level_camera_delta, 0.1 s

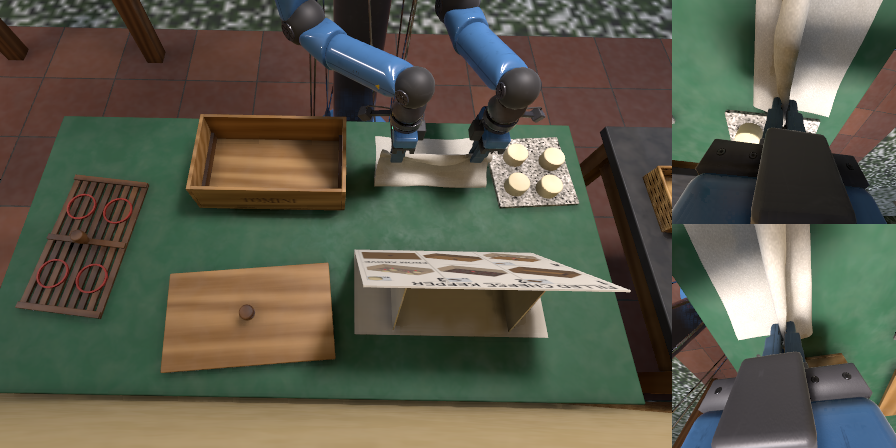R 154 776 514, 1 100 -1, -1 -1 -100, 9. L 349 775 514, 0 100 0, 1 0 100, 9. Base. Camera 847, 1 92 39, 100 -1 0

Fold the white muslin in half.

R500519539501500500496 L500519538500500500496 B500500500
